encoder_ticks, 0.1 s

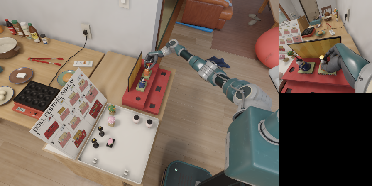R joints 31 53 -1 37 104 -72 -24, 553 -522 147, 16 75 -64, 98 -21 0, 11, tips 15 29 124, 15 64 125, 6 45 63, -10 42 56, -22 41 51. Torso joints 718. Base. Camera 379 319 1004, 15 -57 -81, -95 -31 5
2399,2653,2041,2465,3231,1224,1772,11,15,29,124,15,64,125,6,45,63,-10,42,56,-22,41,51,718,0,0,2048

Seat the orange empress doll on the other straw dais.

2401,2651,2041,2458,3230,1225,1766,0,16,41,121,17,51,121,6,45,63,-11,41,57,-21,41,51,718,0,0,2048
